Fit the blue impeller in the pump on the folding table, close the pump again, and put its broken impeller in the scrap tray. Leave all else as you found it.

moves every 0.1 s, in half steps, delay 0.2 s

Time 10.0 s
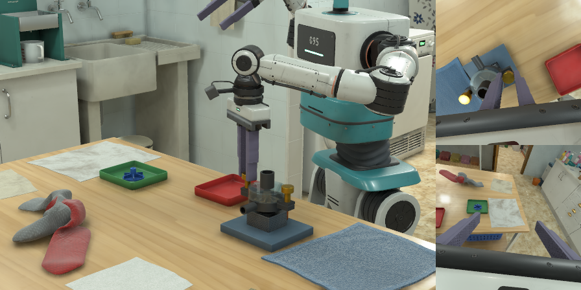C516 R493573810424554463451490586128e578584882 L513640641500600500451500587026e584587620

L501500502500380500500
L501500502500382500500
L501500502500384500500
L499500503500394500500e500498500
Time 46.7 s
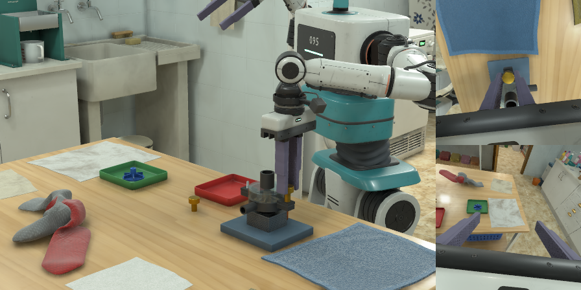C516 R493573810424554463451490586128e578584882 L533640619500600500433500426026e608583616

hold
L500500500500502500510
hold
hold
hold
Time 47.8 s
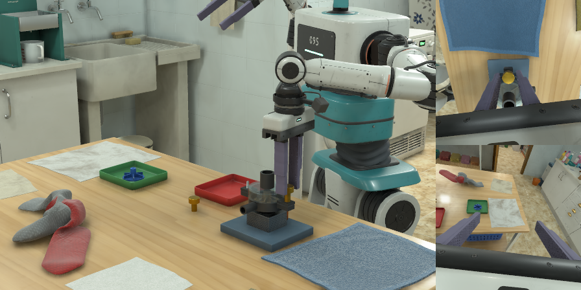C516 R493573810424554463451490586128e578584882 L533640619500600500435500424036e608583616

L500500500500570500500
L500500500500598500500
L500500500500612500500
L500500500500618500500e499492498
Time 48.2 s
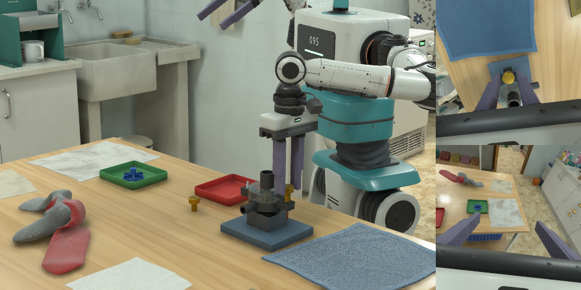C516 R493573810424554463451490586128e578584882 L533640619500600500417500444036e608583616

L500500500500618500500
L500500500500618500500
L500500500500620500500
L500500500500620500500
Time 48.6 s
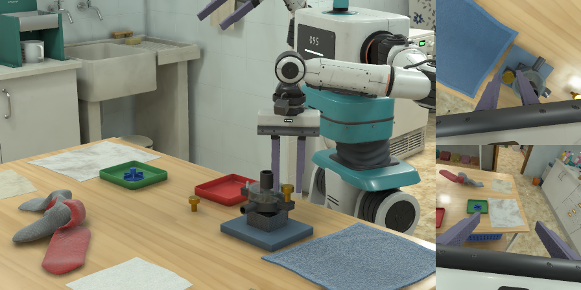C516 R493573810424554463451490586128e578584882 L533640619500600500403500526036e608583616

L500500500500618500500
L500500500500618500500
L500500500500620500500
L500500500502620499500
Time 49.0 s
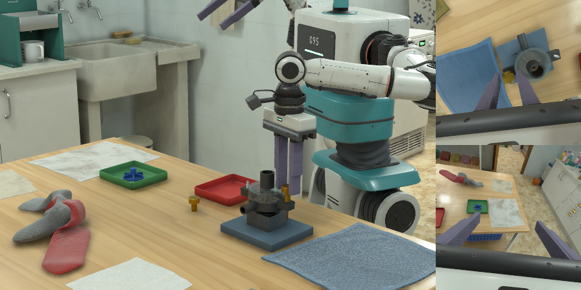C516 R493573810424554463451490586128e578584882 L533640619500600500460500592036e608583616

L500502500502618499500e502496499
L500502500500618500500
L500500500500620500500
L500500500500620500500
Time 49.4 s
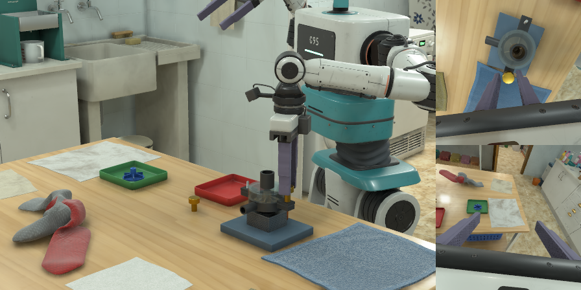C516 R493573810424554463451490586128e578584882 L533640619500600500546500589036e608583616

L500500500500618500500
L500500500500618500500
L500500500502620499500
L500500500502620499500e502496499
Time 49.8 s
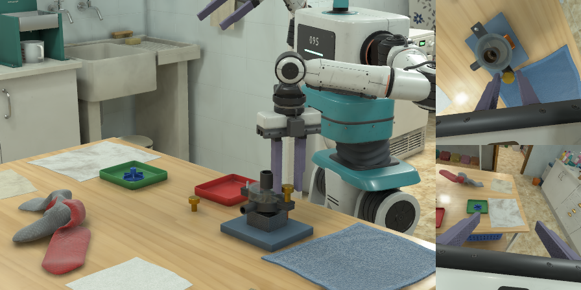C516 R493573810424554463451490586128e578584882 L533640619500600500598500519036e608583616

L500500500500616500500
L500500500500604500500
L500500500500588500484
L500500500500552500500
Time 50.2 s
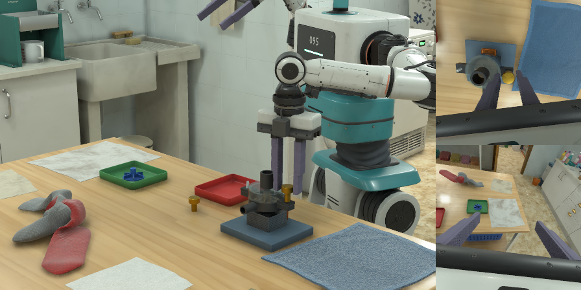C516 R493573810424554463451490586128e578584882 L533640619500600500577500436036e608583616

L500500500500518500500
hold
hold
hold
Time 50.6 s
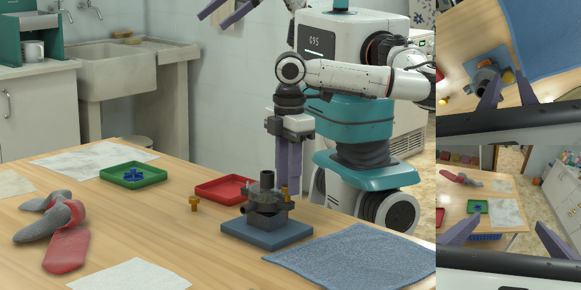C516 R493573810424554463451490586128e578584882 L533640619500600500544500410027e608583616

L500500500500494500492
L500500500500464500500
L500500500500428500500
L500500500500402500500
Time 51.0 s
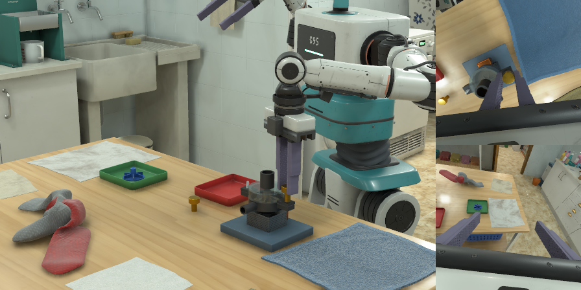C516 R493573810424554463451490586128e578584882 L533640619500600500554500416026e608583616

L500500500500388500500e499492498
L500500500499382498500
L500500500499382498500
L500500500499382498500
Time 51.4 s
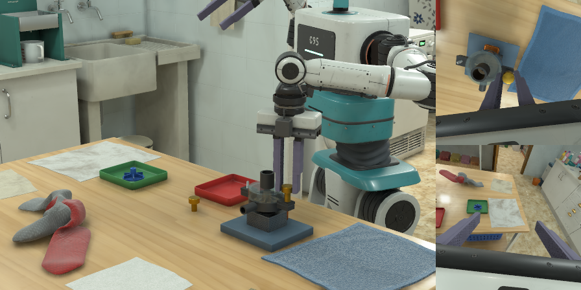C516 R493573810424554463451490586128e578584882 L533640619500600500595500469026e608583616

L500500500499380498500
L500500500499380498500
L500500500500382500500
L500500500500382500500
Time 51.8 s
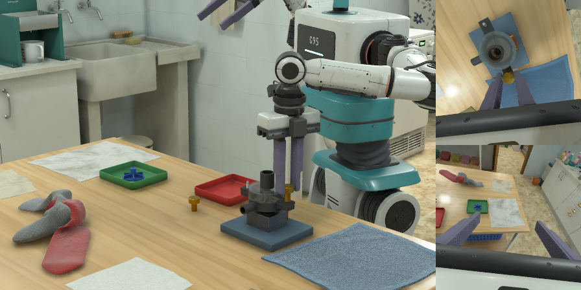C516 R493573810424554463451490586128e578584882 L533640619500600500577500564026e608583616

L502500499500380500500
L500500500500380500500e499492498
L500500500500380500500
L500500500500382500500
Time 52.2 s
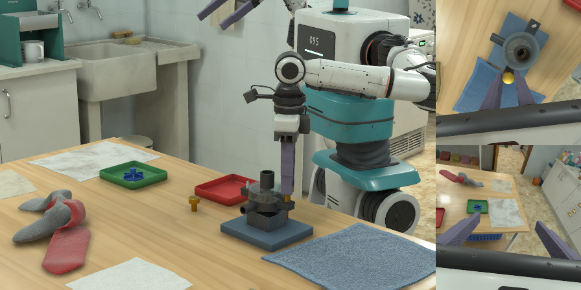C516 R493573810424554463451490586128e578584882 L533640619500600500510500600026e608584616

L500500500500382500500
L500500500500380500500
L500500500499380498500
L500500500499382498500
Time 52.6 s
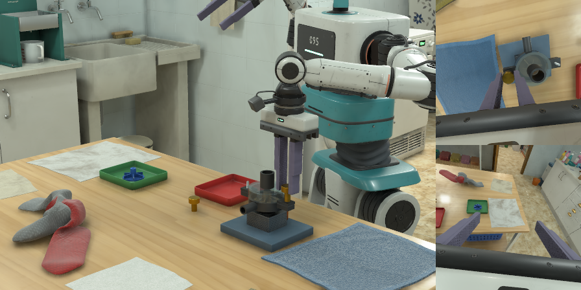C516 R493573810424554463451490586128e578584882 L533640619500600500429500570026e608583616

L500500500499382498500
L500500500499380498500
L500500500499382498500e502496499
L500500500499394498500
